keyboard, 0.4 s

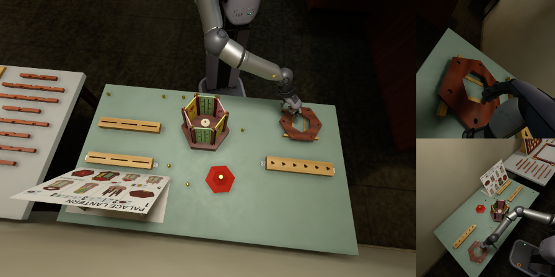R 391 781 449, 0 100 1, 81 0 -59, 59, tips 12 3 104, 20 75 105, 5 75 105, -8 34 55. Base. Camera 865, 1 93 36, 100 -1 0

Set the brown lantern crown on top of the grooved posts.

> d6 f13 x1
